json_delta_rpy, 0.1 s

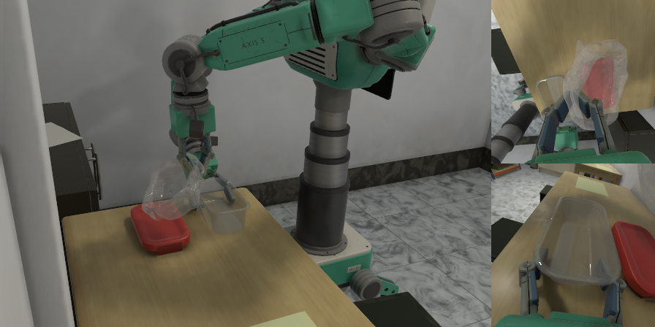R 482 263 17, 1 87 -50, 100 -1 0, 78. L 555 375 156, -7 0 -100, 100 0 -7, 2. Base. Camera 816 1172 543, -38 -83 -40, -92 40 3

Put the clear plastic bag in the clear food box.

{"right": {"grip": 0.59}, "left": {"position": {"x": -17.8, "y": -13.4, "z": 4.4}, "rotation": {"roll": 0.1, "pitch": 1.8, "yaw": 0.0}, "grip": 0.00}}
